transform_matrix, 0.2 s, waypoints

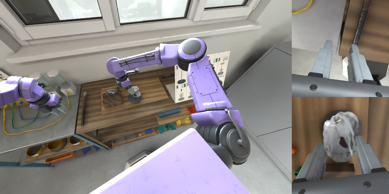R 536 -153 123, -2 -26 -97, -100 7 0, 51. L 564 252 136, 5 0 -100, -22 -98 -1, 29. Camera 115 -36 621, 51 -29 -81, -48 -87 0
right matrix: -0.070 -0.997 -0.021 0.536 -0.963 0.073 -0.258 -0.153 0.259 0.002 -0.966 0.123; gripper: 0.051
left matrix: 0.974 -0.219 0.048 0.564 -0.220 -0.976 0.002 0.252 0.046 -0.012 -0.999 0.136; gripper: 0.029

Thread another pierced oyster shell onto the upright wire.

right matrix: -0.070 -0.997 -0.021 0.536 -0.963 0.073 -0.258 -0.153 0.259 0.003 -0.966 0.117; gripper: 0.064
left matrix: 0.975 -0.219 0.048 0.564 -0.219 -0.976 0.001 0.252 0.046 -0.012 -0.999 0.136
